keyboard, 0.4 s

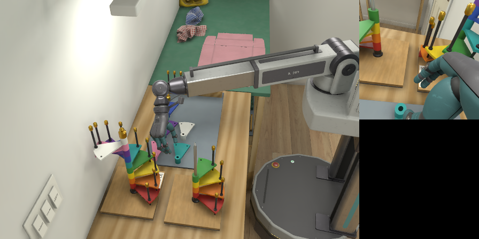R -76 1043 1005, 38 90 -20, -47 0 -88, 48, tips 14 16 122, 24 79 123, 7 79 123, -9 31 79, -18 32 70. Base. Camera 1966, -3 67 74, 100 4 0

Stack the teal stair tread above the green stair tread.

> a2 f17 w4 k1 q6 l2
